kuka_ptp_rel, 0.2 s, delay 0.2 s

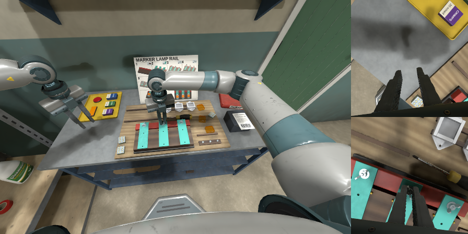R joints 82 15 -86 102 82 -93 74, 546 18 72, 1 0 -100, 22 -97 0, 12. L joints 116 62 -118 117 -82 81 -77, 517 368 148, 0 0 -100, 78 -62 0, 33. Torso joints 639. Base. Camera 134 -7 581, 65 -7 -76, -11 -99 0

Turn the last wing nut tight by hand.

R: PTP_REL {A1 0.47, A2 0.06, A3 -0.63, A4 -0.14, A5 0.43, A6 0.70, A7 -24.41}
R: GRIP(40.1)
L: PTP_REL {A1 -0.03, A2 -0.03, A3 0.00, A4 -0.07, A5 0.01, A6 -0.01, A7 -0.04}
